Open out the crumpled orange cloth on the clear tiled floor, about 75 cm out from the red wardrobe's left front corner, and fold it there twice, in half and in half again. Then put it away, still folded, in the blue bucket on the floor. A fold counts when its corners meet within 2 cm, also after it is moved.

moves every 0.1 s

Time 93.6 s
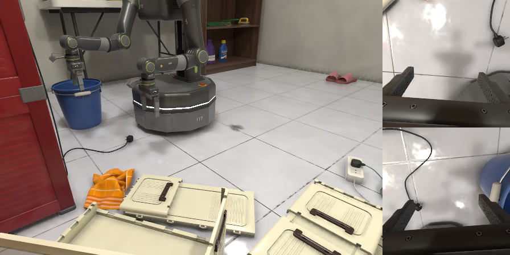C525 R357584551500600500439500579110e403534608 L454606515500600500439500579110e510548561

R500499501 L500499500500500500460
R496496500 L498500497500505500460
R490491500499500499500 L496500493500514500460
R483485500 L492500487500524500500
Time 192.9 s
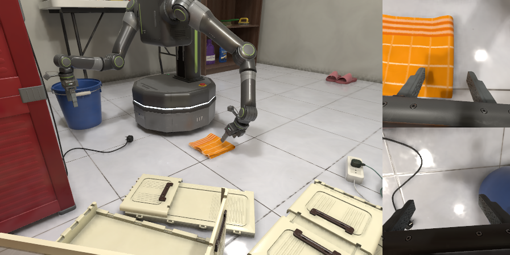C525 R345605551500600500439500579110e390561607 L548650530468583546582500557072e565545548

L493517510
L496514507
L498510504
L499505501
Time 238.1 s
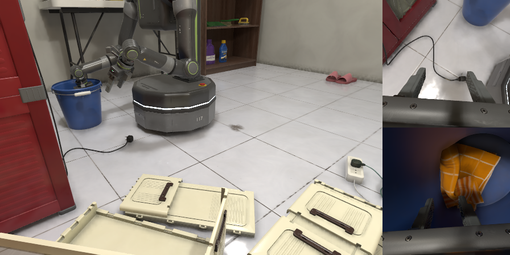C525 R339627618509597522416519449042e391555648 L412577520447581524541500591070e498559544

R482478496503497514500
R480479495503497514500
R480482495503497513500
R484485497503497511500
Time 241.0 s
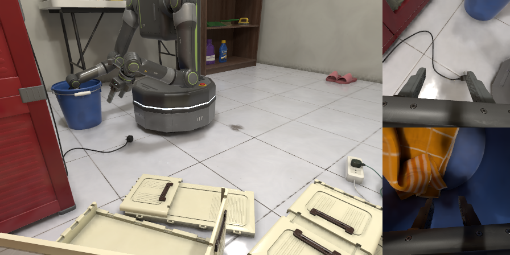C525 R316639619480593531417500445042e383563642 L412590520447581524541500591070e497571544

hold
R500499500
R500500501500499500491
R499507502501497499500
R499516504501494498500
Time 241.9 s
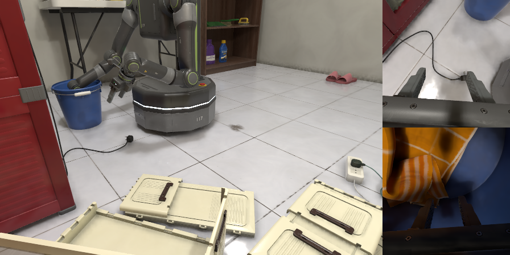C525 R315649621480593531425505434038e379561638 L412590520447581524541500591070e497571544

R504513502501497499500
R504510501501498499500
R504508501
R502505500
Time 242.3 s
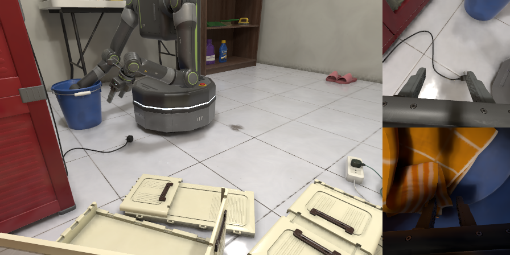C525 R317654622480593531427507432033e377559635 L412590520447581524541500591070e497571544

R501502500
hold
hold
hold
R500499500500500500467
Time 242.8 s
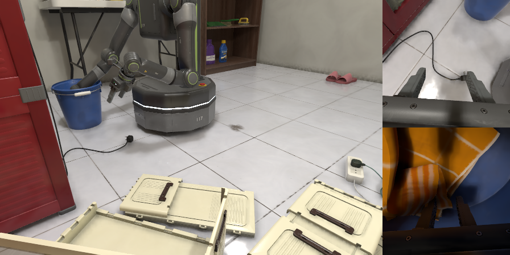C525 R317655621480593531427507432033e377558634 L412590520447581524541500591070e497571544

hold
hold
R500499501
hold
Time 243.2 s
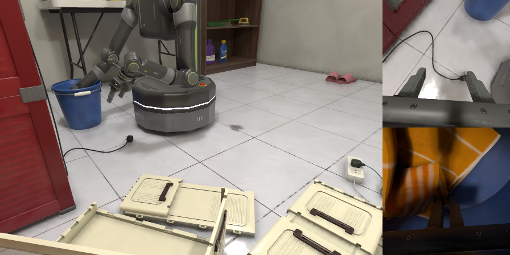C525 R317655622480593531427507432003e376558634 L412590520447581524541500591070e498571544

hold
hold
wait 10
R501498500
R501497500
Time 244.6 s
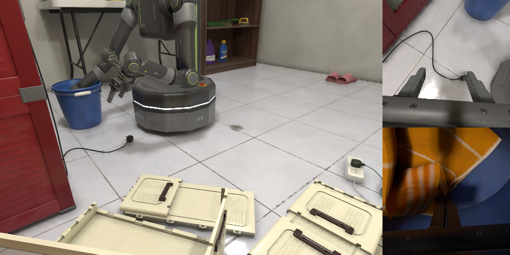C525 R317655622480593531427507432002e376558634 L412590520447581524541500591070e497571544

hold
hold
hold
R500496503501500500500
R500493507502500501500
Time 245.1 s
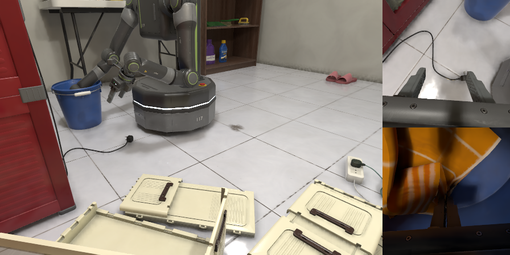C525 R317654622480593532427508432002e377559635 L412590520447581524541500591070e497571544

R500494509503500501500
R500496509504500500500
R499498508504501500500
R499500508504501501500
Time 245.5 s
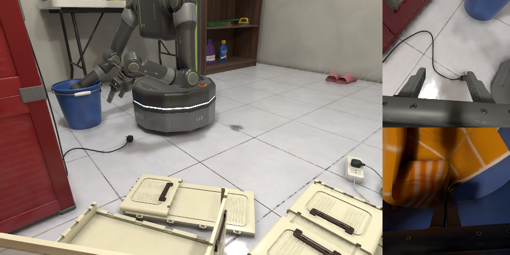C525 R317653626480591537427511433002e378560636 L412590520447581524541500591070e497571544

R500502507
R500502504
R500501502
hold
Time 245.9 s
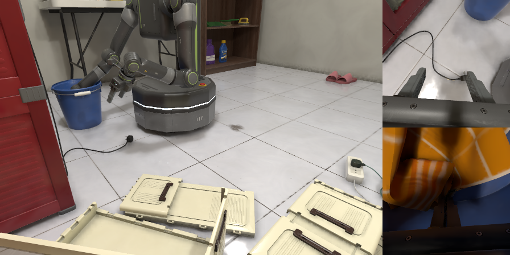C525 R317654628479590538426511433002e377559636 L412590520447581524541500591070e497571544

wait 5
R500499501500500500524
hold
hold
hold
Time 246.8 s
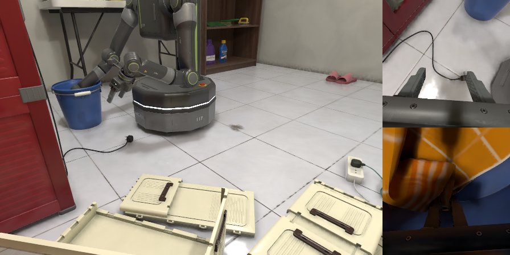C525 R317654628479590538426512433023e377559636 L412590520447581524541500591070e497571544

hold
hold
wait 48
R500497500
R500494499501500501500
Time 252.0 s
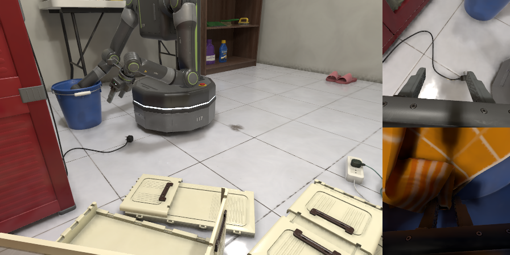C525 R316653628479590539426512433026e377559636 L412590520447581524541500591070e497571544

R500490498
R500488497
R500487497
R501484496499499500500
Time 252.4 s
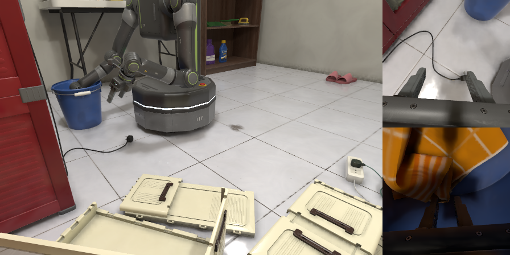C525 R316648626478589539427511433026e380561639 L412590520447581524541500591070e497571544

R503481493497500500500
R504479490495501500500
R504479487494502500500
R505481487495502500500
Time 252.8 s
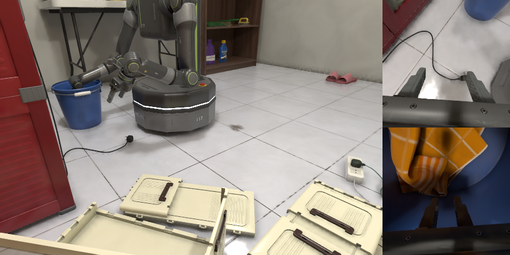C525 R318639621479592533425506434026e385565644 L412590520447581524541500591070e497571544

R504485490496501500500
R503493496
hold
hold
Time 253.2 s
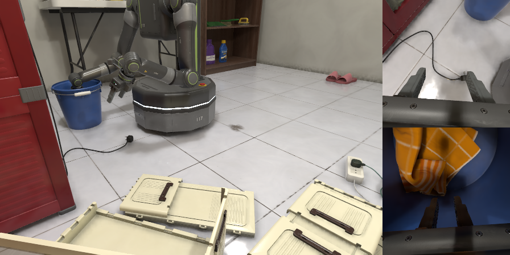C525 R319637620479593530425505434026e387566645 L412590520447581524541500591070e497571544

R502490498499501501524
R506480495499502502500
R509474494499502502500
R511471494498502503500
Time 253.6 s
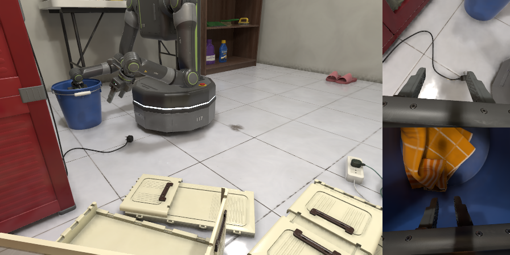C525 R321630618478593530424502435026e390567646 L412590520447581524541500591070e497571544

R512468493498502505500
R513467494498502506500
R513465495497502506500
R513466495497502506500
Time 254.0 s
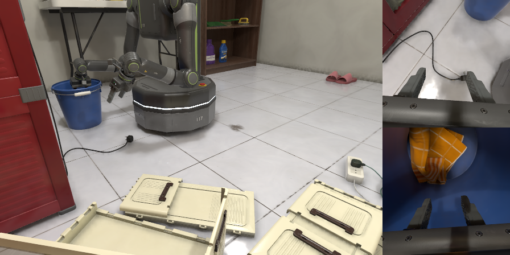C525 R328613615470592526422492438050e399570647 L412590520447581524541500591070e497571544

R512472496498502506500
R509479497499502504500
R504489498500501502500
R501496499
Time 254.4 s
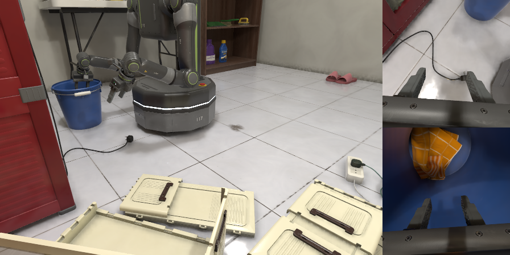C525 R331606614466590525421487440050e404571646 L412590520447581524541500591070e497571544

hold
hold
R498503498496506499474
R497507496492512498500
R495509495489516498500
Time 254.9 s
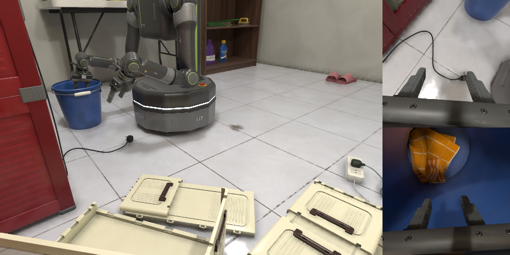C525 R330607613468592524417485445050e401570647 L412590520447581524541500591070e497571544

R494510494487519498500
R494511493486521497500
R494511494486521497500
R494511494486521497500
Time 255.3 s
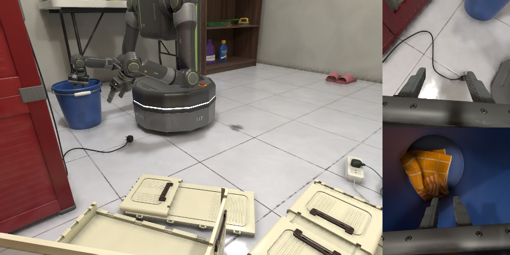C525 R327612610478597512404481479024e394569650 L412590520447581524541500591070e497571544

R494512493486521497500
R493513493487521497500
R493515493487521497500
R493521491488521498500
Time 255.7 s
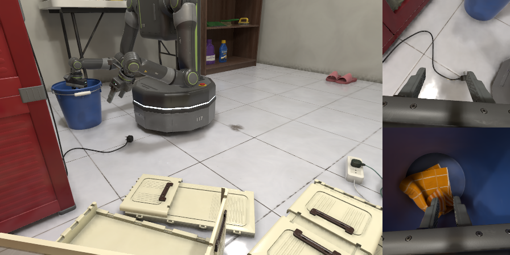C525 R324619607485599498402485515024e389567653 L412590520447581524541500591070e497571544

R492526490489522498500
R491528490489523498500
R491529490489522498500
R492528490490520499500
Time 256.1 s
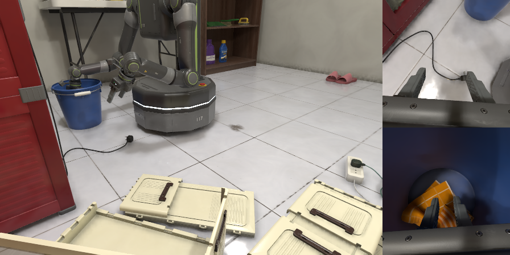C525 R321630603486598488411493545024e387566652 L412590520447581524541500591070e497571544

R493527490491517499500
R494526490493511499500
R494524491494505499500
R495524491495502499500
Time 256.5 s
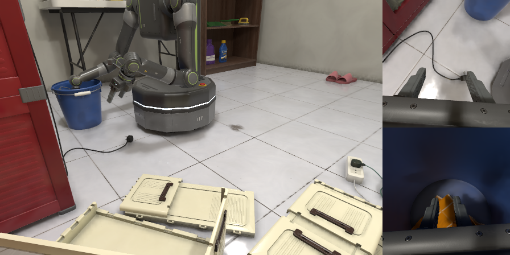C525 R318642598485597479423501563024e383564647 L412590520447581524541500591070e497571544

R496523492496501499500
R498518493497501500500
R499513496498500501500
R499511498498500501500
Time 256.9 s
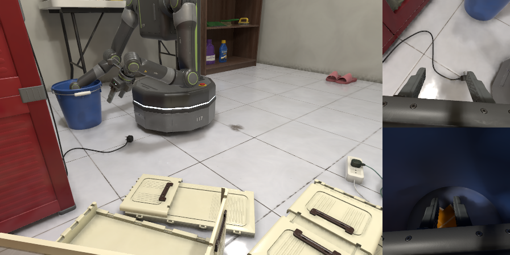C525 R316652595485595474424506565024e377560640 L412590520447581524541500591070e497571544

R500510499499500502500
R500509499499500502500
R500508499499500502500
R500504500
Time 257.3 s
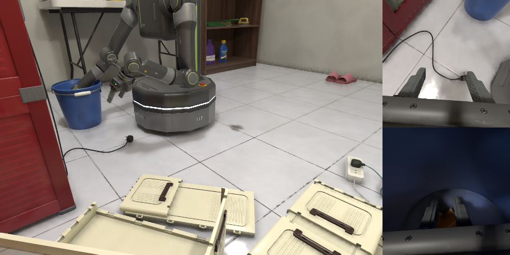C525 R316657595482594472424505564024e374557636 L412590520447581524541500591070e498571544

hold
hold
hold
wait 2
R501498501
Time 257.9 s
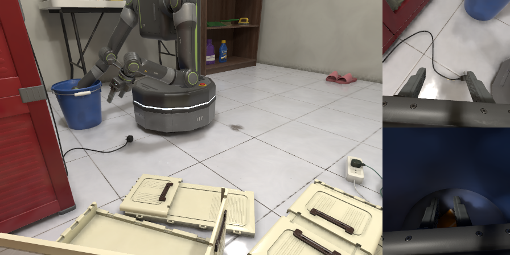C525 R316657594482594472424505564024e373556635 L412590520447581524541500591070e498571544

hold
hold
hold
R500499500499500500510
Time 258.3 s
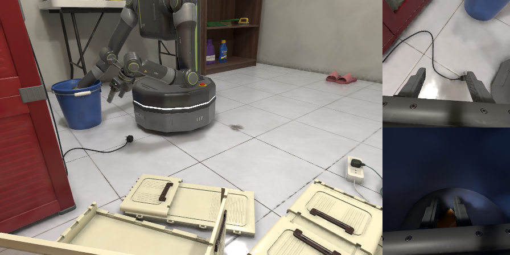C525 R316657595482594472424505564024e374557636 L412590520447581524541500591070e498571544

hold
R501498500500500500500
R501498500
hold
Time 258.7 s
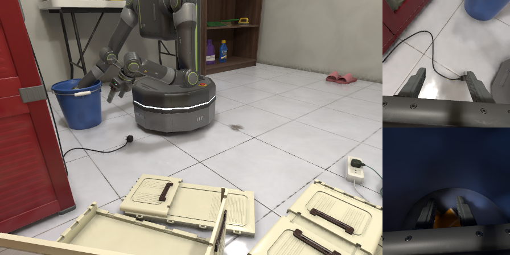C525 R316657595482594472424505564034e374557636 L412590520447581524541500591070e498571544

hold
hold
R503497500498500497500
R505495499496500494500
R506496499496500494500
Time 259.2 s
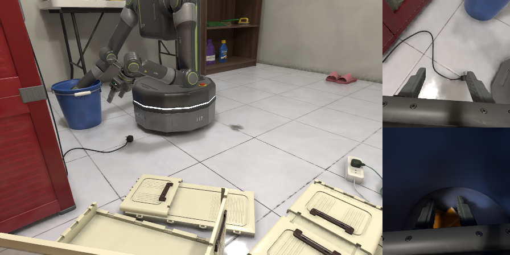C525 R317657595486594469424510564034e373556636 L412590520447581524541500591070e498571544

R507497498497500495500
R508498499499500496500
R507498500499499496500
R508498500499499495500
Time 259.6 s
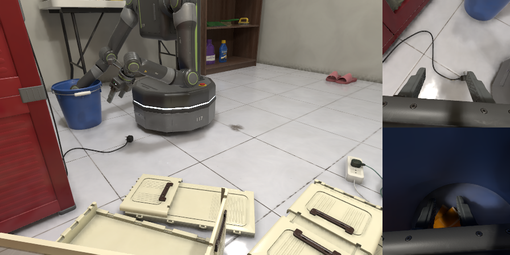C525 R320656594493594466425517563034e373556637 L412590520447581524541500591070e498571544

R506497500499500496500
R507497500499500496500
R507498500499500496500
R504498500
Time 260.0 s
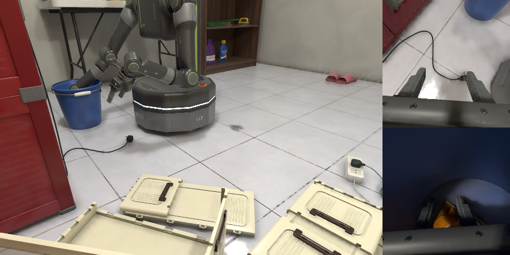C525 R323656594499594465426523563034e373556637 L412590520447581524541500591070e498571544

hold
hold
hold
R498496500500499499500
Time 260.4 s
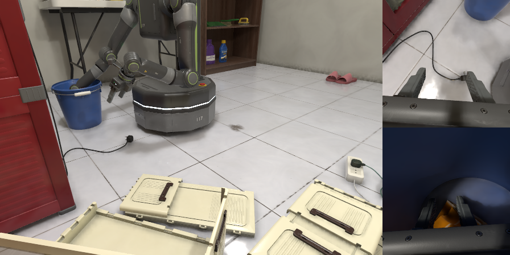C525 R323656594500594465426524563034e373556638 L412590520447581524541500591070e498571544

R495492500500499500500
R495486502502498504500
R498483505505497507500
R500478506507497507500
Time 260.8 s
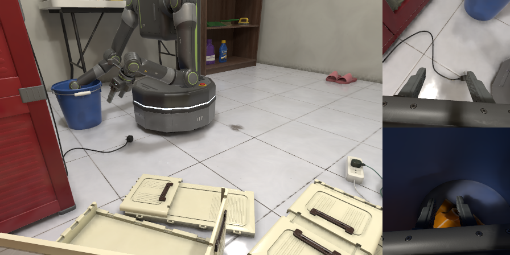C525 R321649595495595470422516561034e377560643 L412590520447581524541500591070e497571544

R501475509509497505500
R501474514511499502500
R502474516512500500500
R502477515510500499500
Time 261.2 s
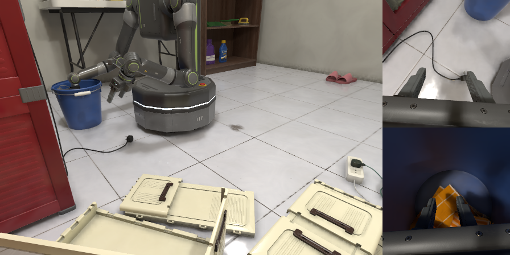C525 R322638601493599485421504561034e383564648 L412590520447581524541500591070e498571544

R502482513508500498500
R501489507505500499500
hold
hold
hold
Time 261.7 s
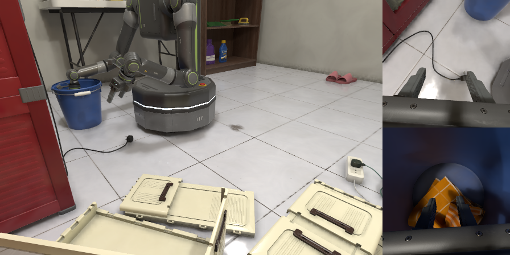C525 R322635604494599491421501562034e384564649 L412590520447581524541500591070e497571544

hold
hold
hold
R500500499
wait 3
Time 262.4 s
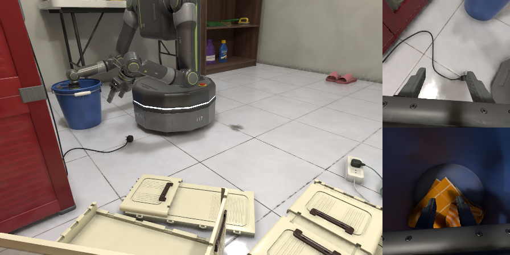C525 R322635603494599491421501562034e383564649 L412590520447581524541500591070e497571544

R504506498499492498472
R509513495498484496500
R512517494497479495500
R514519494497476494500
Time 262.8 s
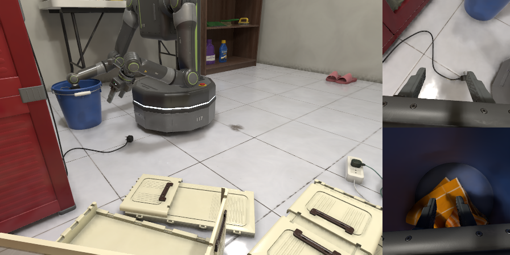C525 R325640602502599488411507544033e382563647 L412590520447581524541500591070e497571544

R514519494497475494500
R513519494497477494500
R510518495498485496500
R507517497499493498500
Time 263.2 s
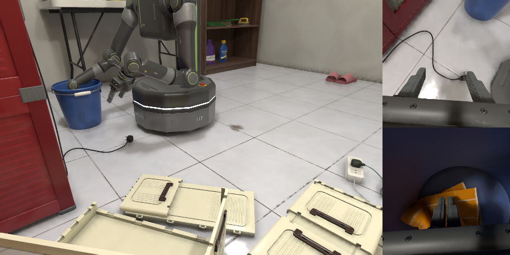C525 R331650599514598487402516513003e377560640 L412590520447581524541500591070e497571544

R505515498
R503513499
R503510500500500500500
R504506501500499500500
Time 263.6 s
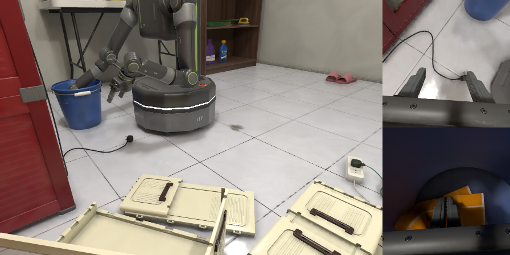C525 R332656599515598487402517511003e374556635 L412590520447581524541500591070e497571544

R506502500499499499500
R508500501499498497500
R509499501499498497500
R509498501499498497500
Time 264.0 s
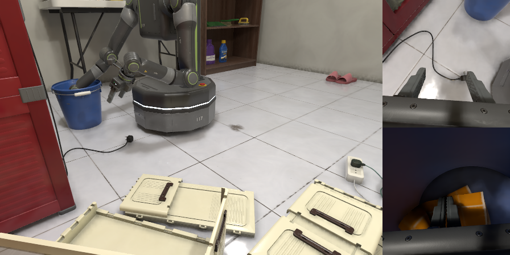C525 R336656599519597486402520508003e374557635 L412590520447581524541500591070e498571544

R510499501499498497500
R508497500498498497500
R505494500
R500489502500499500500
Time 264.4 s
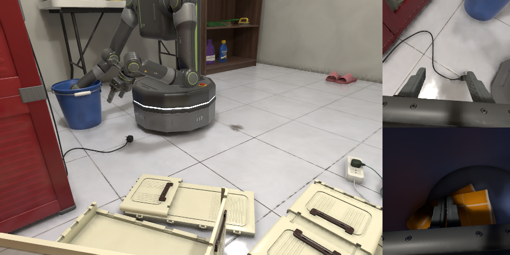C525 R338654599523596485403524506003e376559637 L412590520447581524541500591070e498571544

R496484503502499503500
R492480504503499507500
R489475504504499510500
R487471506506498511500
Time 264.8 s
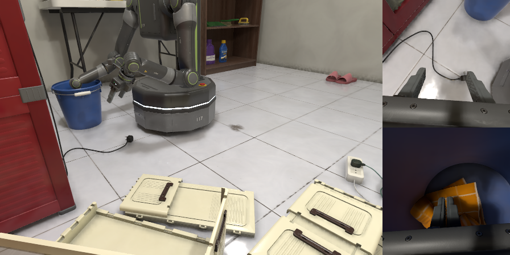C525 R334645601512599490401512505003e383564644 L412590520447581524541500591070e498571544

R486469508509496510500
R486468509513496509500
R487466510516496507500
R488465511517495506500
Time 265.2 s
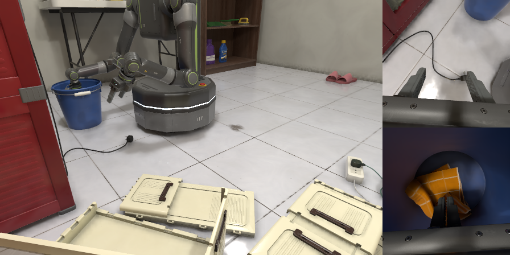C525 R328630605499599511400499499003e386565644 L412590520447581524541500591070e498571544

R489470510515495505500
R492476508512496504500
R496486505507498502500
R499496502
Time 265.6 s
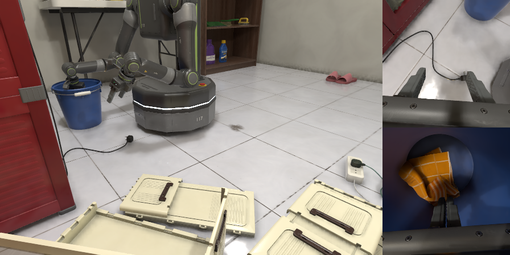C525 R325622608494597525400495494003e385564640 L412590520447581524541500591070e497571544

hold
hold
R497499503502492499540
R494499507503483498540
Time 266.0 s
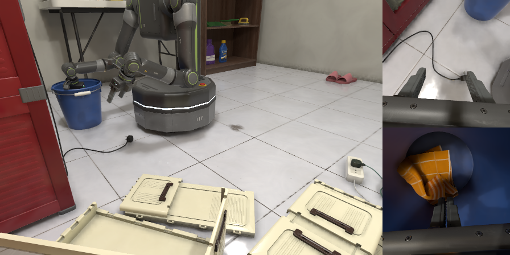C525 R324622609493596527401496486003e385564640 L412590520447581524541500591070e497571544

R492500509504478498540
R492500510505476497540
R493499509505477497540
R494499508503481498528
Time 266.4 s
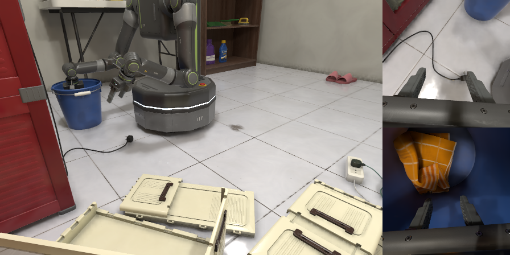C525 R321622613487595529412503453054e385564642 L412590520447581524541500591070e497571544

R496500505502489499500
hold
R500499499
hold
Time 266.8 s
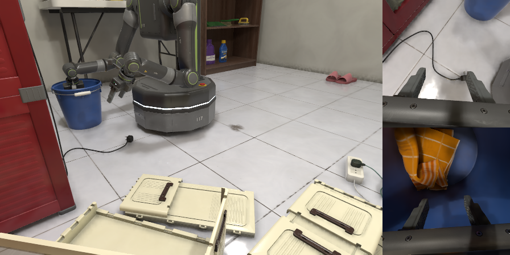C525 R320622613486594530415504448060e385564642 L412590520447581524541500591070e497571544

R501500499499501500474
R507505498496501496500
R515512496493502492500
R521517494490503489500
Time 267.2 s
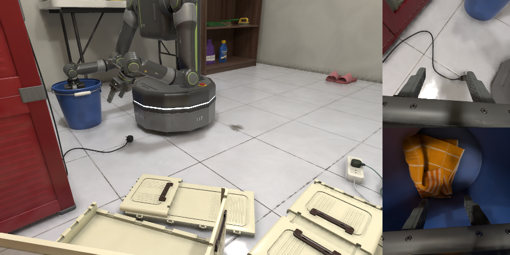C525 R325626612494597523414507449058e385564644 L412590520447581524541500591070e497571544

R523520493488503487500
R524522494488503486500
R522522495489503486500
R518521497492503487500
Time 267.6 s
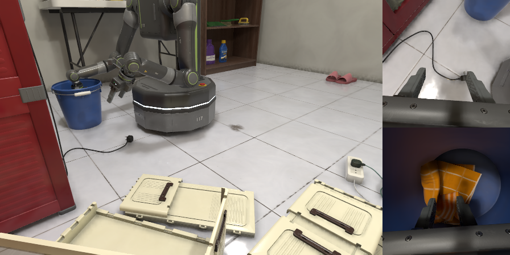C525 R334636610515599507414517451034e384564647 L412590520447581524541500591070e497571544

R515521498495503489500
R514521499497503490500
R512520500497502490500
R509516500498501494500
